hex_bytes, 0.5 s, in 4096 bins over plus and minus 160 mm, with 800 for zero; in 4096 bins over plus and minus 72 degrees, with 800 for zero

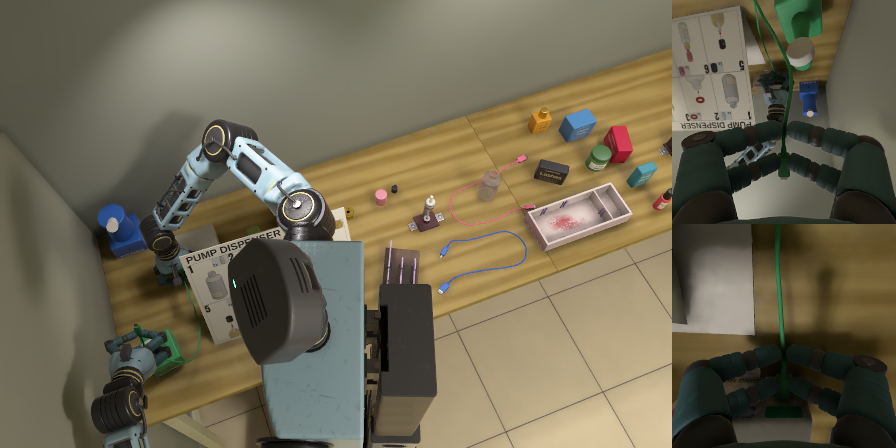R -449 1445 599, 4 99 -9, -93 0 -36, 4, tips 19 -10 109, 19 10 109, -19 13 110, -19 -13 111. L -440 1190 358, -12 62 78, -99 0 -16, 3, tips 19 10 109, 19 -10 109, -19 -11 109, -19 11 109. Base. Camera 1472, -3 89 46, 100 3 0

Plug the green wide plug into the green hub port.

8AB806818800800800F7F8008008008008008008008008008008008007F980380E800800800F8B8008008008008008008008008008008008008007FC7FF
